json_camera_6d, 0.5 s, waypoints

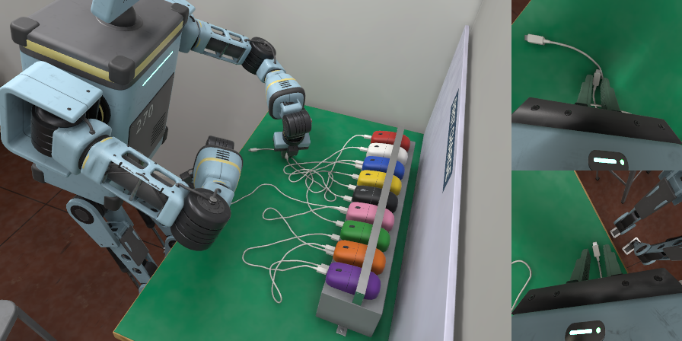R -157 131 1161, -28 88 37, -78 -44 45, 25. L 108 -57 1400, -7 40 92, 99 -6 10, 16. Base. Camera 917, 3 -74 -67
{"right": {"position": [-0.157, 0.131, 1.161], "rotation": [-0.564, 0.163, -0.810, -0.776, -0.441, 0.452], "gripper": 0.025}, "left": {"position": [0.108, -0.057, 1.400], "rotation": [-0.099, -0.916, 0.389, 0.993, -0.065, 0.100], "gripper": 0.016}, "base": [0.000, 0.000, 0.000]}

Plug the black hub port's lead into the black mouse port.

{"right": {"position": [-0.157, 0.131, 1.161], "rotation": [-0.564, 0.163, -0.810, -0.776, -0.441, 0.452], "gripper": 0.025}, "left": {"position": [0.099, -0.054, 1.402], "rotation": [-0.099, -0.916, 0.389, 0.993, -0.065, 0.100], "gripper": 0.016}, "base": [0.000, 0.000, 0.000]}
